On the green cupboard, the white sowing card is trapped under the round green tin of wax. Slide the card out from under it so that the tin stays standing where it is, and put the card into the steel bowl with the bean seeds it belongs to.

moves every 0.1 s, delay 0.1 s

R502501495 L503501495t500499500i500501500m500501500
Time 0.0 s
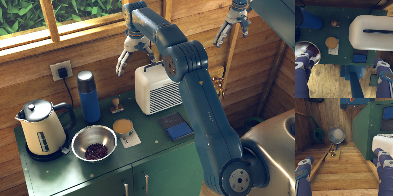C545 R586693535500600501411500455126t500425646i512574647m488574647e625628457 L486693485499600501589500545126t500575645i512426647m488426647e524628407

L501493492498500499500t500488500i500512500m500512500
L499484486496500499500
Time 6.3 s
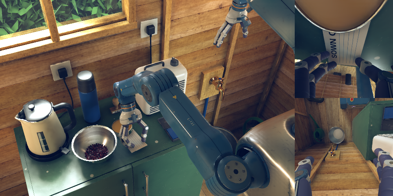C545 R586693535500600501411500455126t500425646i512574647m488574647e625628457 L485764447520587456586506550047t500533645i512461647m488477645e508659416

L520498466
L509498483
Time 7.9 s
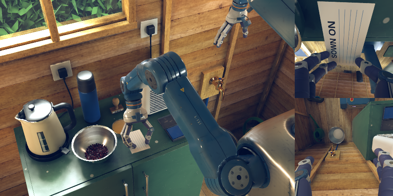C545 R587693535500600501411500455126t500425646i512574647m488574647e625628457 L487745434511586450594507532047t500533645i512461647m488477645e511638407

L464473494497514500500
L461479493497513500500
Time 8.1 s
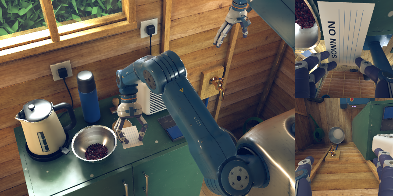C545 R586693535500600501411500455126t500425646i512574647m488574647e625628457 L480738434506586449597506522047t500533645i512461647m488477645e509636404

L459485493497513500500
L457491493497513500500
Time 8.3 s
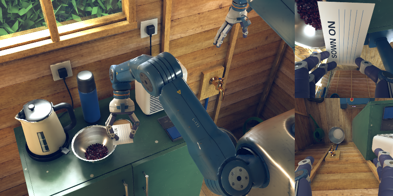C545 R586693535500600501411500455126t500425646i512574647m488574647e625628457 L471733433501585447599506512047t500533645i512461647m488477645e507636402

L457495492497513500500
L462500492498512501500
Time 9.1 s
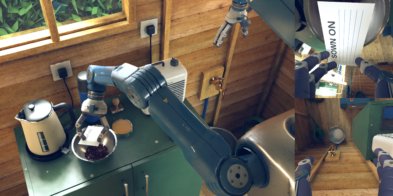C545 R586693535500600501411500455126t500425646i512574647m488574647e625628457 L444733430486582444599505484047t500533645i512461647m488477645e498646401

hold
L501498496500500500500
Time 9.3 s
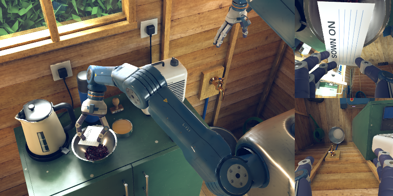C545 R586693535500600501411500455126t500425646i512574647m488574647e625628457 L443733430486582444598506484047t500533645i512461647m488477645e498646401

hold
L501509496
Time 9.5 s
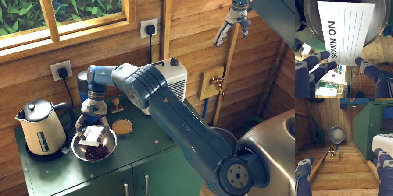C545 R586693535500600501411500455126t500425646i512574647m488574647e625628457 L443733430486582444598505483047t500533645i512461647m488477645e498646401

L501527497
L500536498500501501500
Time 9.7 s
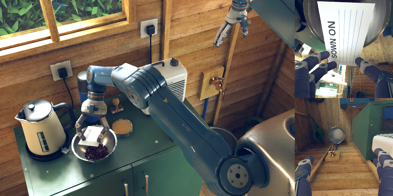C545 R586693535500600501411500455126t500425646i512574647m488574647e625628457 L443735429486582444598505483047t500533645i512461647m488477645e498647401

L500536498
L501526497
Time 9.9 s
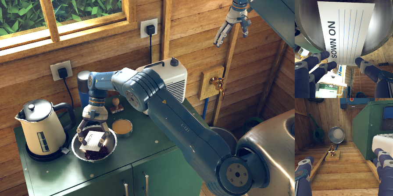C545 R586693535500600501411500455126t500425646i512574647m488574647e625628457 L443743430486582444598505483047t500533645i512461647m488477645e497652404

L502516496501500500500
L502506496
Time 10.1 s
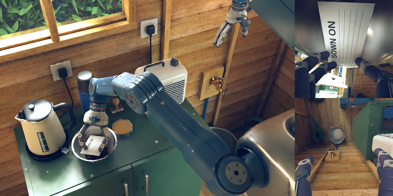C545 R586693535500600501411500455126t500425646i512574647m488574647e625628457 L443750430485581444598506482047t500533645i512461647m488477645e497656405

L501502496
hold
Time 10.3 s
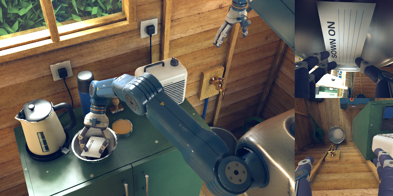C545 R586693535500600501411500455126t500425646i512574647m488574647e625628457 L443751430485582444598505482046t500533645i512461647m488477645e496657406

hold
hold
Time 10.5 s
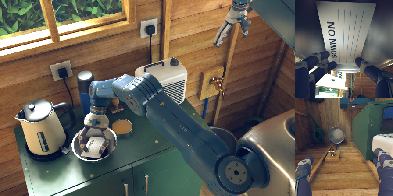C545 R586693535500600501411500455126t500425646i512574647m488574647e625628457 L443752430485582445598505482046t500533645i512461647m488477645e496658406

hold
hold
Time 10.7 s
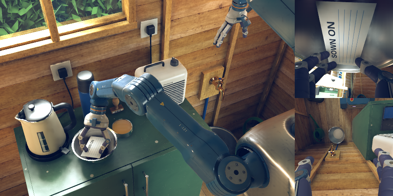C545 R586693535500600501411500455126t500425646i512574647m488574647e625628457 L443752430485582445598505482046t500533645i512461647m488477645e496657406

Lt500494499i500511499m500496501
Lt500502500i500505499m500489501
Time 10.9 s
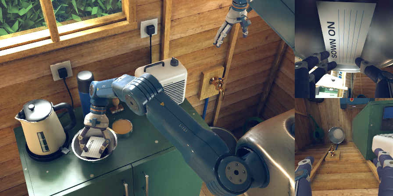C545 R586693535500600501411500455126t500425646i512574647m488574647e625628457 L443752430485582445598505482046t500533645i512461647m488477645e496657406

Lt500507501i500500499m500484502
Lt500508500i500499499
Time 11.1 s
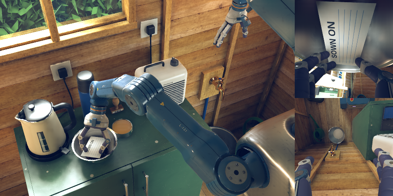C545 R586693535500600501411500455126t500425646i512574647m488574647e625628457 L443752430485582445598505482048t500533645i512462647m488474645e496657406

Lt500507500i500497500
Lt500503500
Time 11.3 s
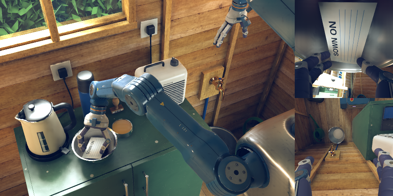C545 R586693535500600501411500455126t500425646i512574647m488574647e625628457 L443752430485582445598505482055t500537645i512463646m488466646e496657406

hold
L501496496t500499500
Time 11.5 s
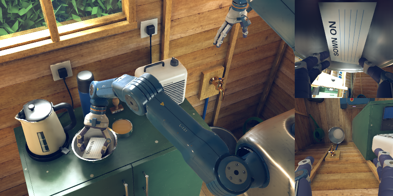C545 R586693535500600501411500455126t500425646i512574647m488574647e625628457 L443752430485582445598505482063t500541645i512460646m488461647e496657406

L501488496
L501478496
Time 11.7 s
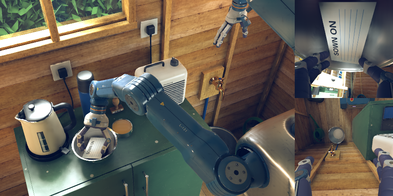C545 R586693535500600501411500455126t500425646i512574647m488574647e625628457 L443751430485582445598505482063t500541645i512460646m488461647e496657406

L502467496
L502457496
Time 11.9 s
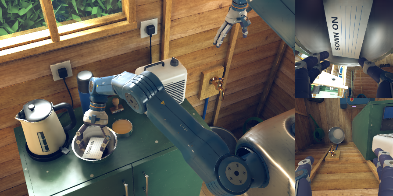C545 R586693535500600501411500455126t500425646i512574647m488574647e625628457 L443747430485582445598506482063t500541645i512460646m488461647e497654405

L501452496
L501455495
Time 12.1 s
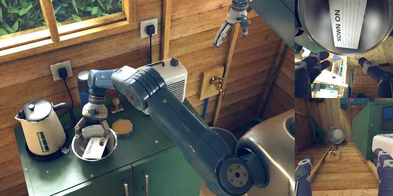C545 R586693535500600501411500455126t500425646i512574647m488574647e625628457 L443736430485582445598506482063t500541645i512460646m488461647e497649402

L501468496
L500481496
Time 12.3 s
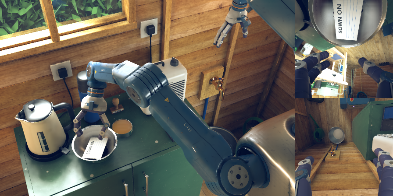C545 R586693535500600501411500455126t500425646i512574647m488574647e625628457 L443727430485582445598506482063t500541645i512460646m488461647e498644400

L500492497
hold
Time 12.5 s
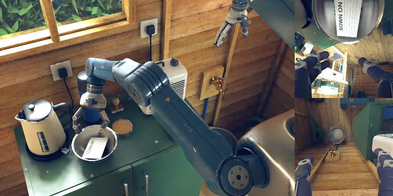C545 R586693535500600501411500455126t500425646i512574647m488574647e625628457 L443724430485582445598506482063t500541645i512460646m488461647e499642399

hold
hold
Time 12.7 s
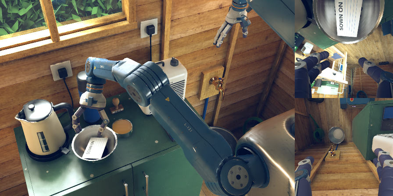C545 R586693535500600501411500455126t500425646i512574647m488574647e625628457 L443724430485582445598505482063t500541645i512460646m488461647e499642399

hold
hold
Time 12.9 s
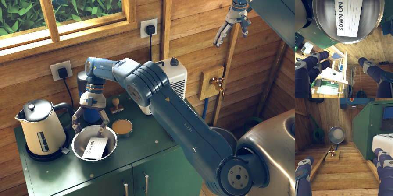C545 R586693535500600501411500455126t500425646i512574647m488574647e625628457 L443724430485582445598506482063t500541645i512460646m488461647e499642399

hold
hold
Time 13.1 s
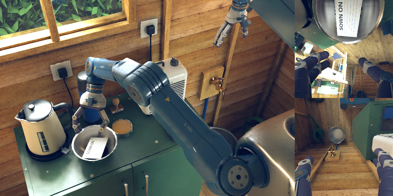C545 R586693535500600501411500455126t500425646i512574647m488574647e625628457 L443724430485582445598506482063t500541645i512460646m488461647e499642399

hold
hold
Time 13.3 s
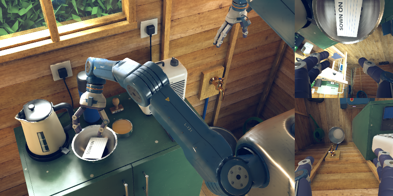C545 R586693535500600501411500455126t500425646i512574647m488574647e625628457 L443724430485582445598506482063t500541645i512460646m488461647e499642399

done
